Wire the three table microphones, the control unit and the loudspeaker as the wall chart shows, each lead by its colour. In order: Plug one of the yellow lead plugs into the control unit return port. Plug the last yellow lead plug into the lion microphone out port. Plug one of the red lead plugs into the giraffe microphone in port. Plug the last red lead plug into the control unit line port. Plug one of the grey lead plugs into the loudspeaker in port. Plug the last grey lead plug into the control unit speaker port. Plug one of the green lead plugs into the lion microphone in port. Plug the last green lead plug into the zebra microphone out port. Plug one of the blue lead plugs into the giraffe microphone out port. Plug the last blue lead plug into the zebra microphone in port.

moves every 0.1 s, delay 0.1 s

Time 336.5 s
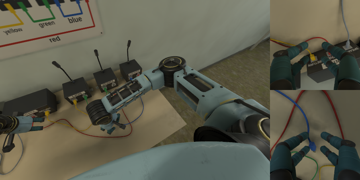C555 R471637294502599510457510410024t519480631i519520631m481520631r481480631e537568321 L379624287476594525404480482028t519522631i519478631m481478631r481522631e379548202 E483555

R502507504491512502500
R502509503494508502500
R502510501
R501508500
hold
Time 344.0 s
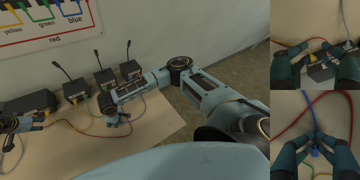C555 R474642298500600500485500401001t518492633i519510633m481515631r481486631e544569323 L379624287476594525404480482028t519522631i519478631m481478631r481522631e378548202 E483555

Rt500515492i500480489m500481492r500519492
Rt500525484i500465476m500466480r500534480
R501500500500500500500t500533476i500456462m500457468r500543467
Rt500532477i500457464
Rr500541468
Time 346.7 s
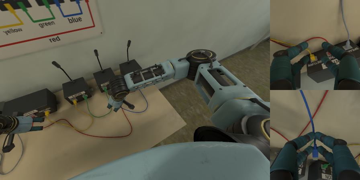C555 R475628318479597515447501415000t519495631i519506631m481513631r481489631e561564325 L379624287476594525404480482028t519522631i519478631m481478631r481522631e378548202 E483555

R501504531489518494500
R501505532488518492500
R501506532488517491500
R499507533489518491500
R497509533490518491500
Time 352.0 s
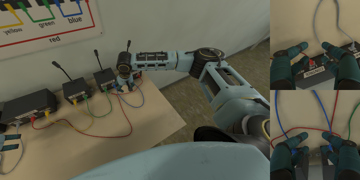C555 R488625345490598515408497461028t518478631i519522631m481522631r481478631e568562324 L365620265471594518406475479028t519522631i519478631m481478631r481522631e388532188 E483555

R561491489510509507500e566492472 L469489451495496503500
R562490489506509503500e558491469 L473490457495496502500
R562490490502510500500e551491467 L479492466496497502500
R562490490500510497500e547490465 L487495479
R561489491499510497500e543489462
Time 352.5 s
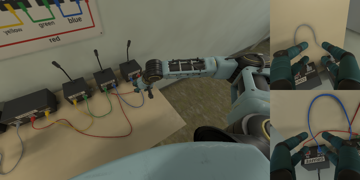C555 R513621341484594531404493472028t518478631i519522631m481522631r481478631e597559313 L352616245467594510408471475028t519522631i519478631m481478631r481522631e397524181 E483555

R553491492499509497500 L499499497
R542492494499507497500
R526496496500505498500
R513498498
R505500499500501499500
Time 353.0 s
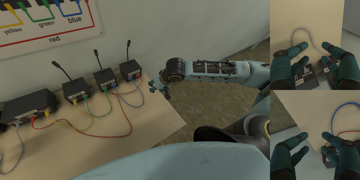C555 R533617338491594532401496484028t518478631i519522631m481522631r481478631e611555299 L351615243467594509408470475028t519522631i519478631m481478631r481522631e398523180 E483555

hold
hold
hold
hold
hold
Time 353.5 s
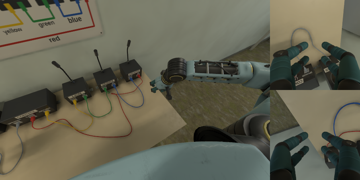C555 R534617338492594532401497485028t518478631i519522631m481522631r481478631e611555299 L351615243467594509408470475028t519522631i519478631m481478631r481522631e398523180 E483555

hold
hold
R500499499
hold
hold
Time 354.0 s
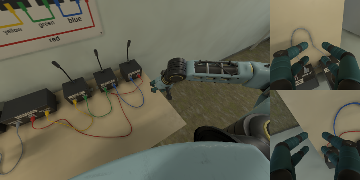C555 R534617338492594532401497485028t518478631i519522631m481522631r481478631e611555299 L351615243467594509408470475028t519522631i519478631m481478631r481522631e398523180 E483555

done
